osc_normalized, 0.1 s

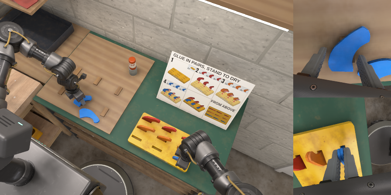R 407 -386 82, 0 0 -100, -100 -5 0, 9. L 421 254 35, 0 0 -100, -27 -96 0, 59. Base. Camera 160 -327 1116, 38 22 -90, 51 -86 1

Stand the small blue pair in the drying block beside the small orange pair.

[0.002, -0.002, -0.017, 0.000, 0.000, 0.000, 0.86, 0.000, 0.000, 0.000, 0.000, 0.000, 0.000, -0.08, 0.000, 0.000, 0.000]
